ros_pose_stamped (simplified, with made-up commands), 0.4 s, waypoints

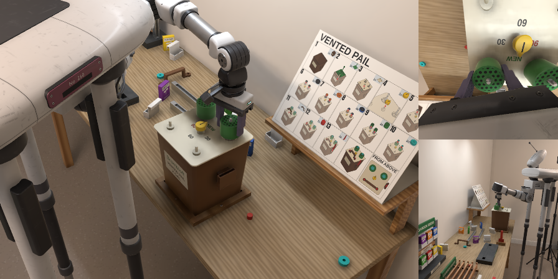R 453 -275 273, 0 0 -100, 17 99 0, 58. Base. Camera -485 -723 1117, 66 36 -65, 49 -87 1
pose: {position: {x: 0.4526, y: -0.2750, z: 0.2735}, orientation: {x: 0.083, y: 0.997, z: -0.002, w: 0.000}}
gripper: {position: 0.0578}
base: {forward: 0.0000, left: 0.0000, turn_left: 0.000}

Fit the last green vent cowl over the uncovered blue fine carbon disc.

pose: {position: {x: 0.4524, y: -0.2750, z: 0.2692}, orientation: {x: 0.083, y: 0.997, z: -0.003, w: 0.000}}
gripper: {position: 0.0698}
base: {forward: 0.0000, left: 0.0001, turn_left: 0.000}
